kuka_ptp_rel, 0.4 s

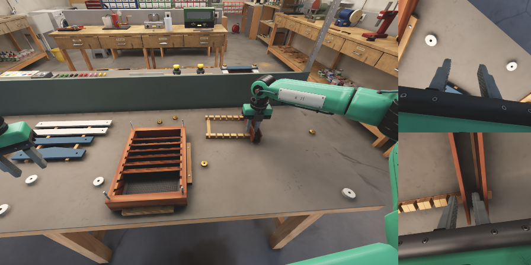R joints 94 50 -102 87 -88 81 -134, 653 -348 50, 1 -1 -100, -18 -98 1, 25. L joints 132 71 -124 119 104 -89 -117, 469 379 183, 0 -1 -100, -33 94 -1, 45. Torso joints 604. Base. Head -10 42. Camera 137 -14 542, 73 -13 -67, -17 -98 0

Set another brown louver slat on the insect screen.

R: GRIP(0.0)
